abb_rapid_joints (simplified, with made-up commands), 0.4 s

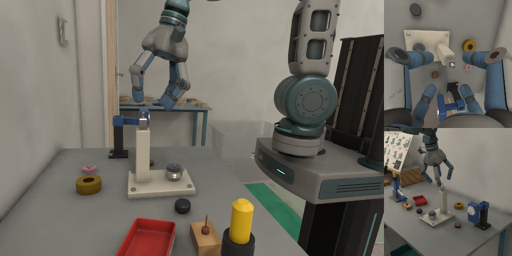R joints -47 66 -5 109 -13 64 36, 521 52 226, 24 3 -97, 72 -67 16, 73, tips 0 -46 157, 47 0 158, 0 46 157, -46 0 157. Torso joints 532. Base. Camera 564 603 297, -24 -94 -25, -97 23 6
MoveAbsJ [-47.3,65.8,-5.5,108.5,-13.2,63.6,36.2], v10, fine, tool0;
g_MoveTo 73.2;
Set_thumb [0.0,-46.1,157.0];
Set_index [46.6,0.0,157.5];
Set_middle [0.0,46.0,157.3];
Set_ring [-46.3,0.0,157.3];
Set_torso [532.5];
Set_base [0.0,0.0,0.0];

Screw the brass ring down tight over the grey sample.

MoveAbsJ [-46.0,59.9,11.6,95.2,-10.3,58.6,39.3], v300, fine, tool0;
g_MoveTo 73.1;
Set_index [46.7,0.0,157.4];
Set_middle [0.0,46.1,157.2];
Set_ring [-46.4,0.0,157.2];
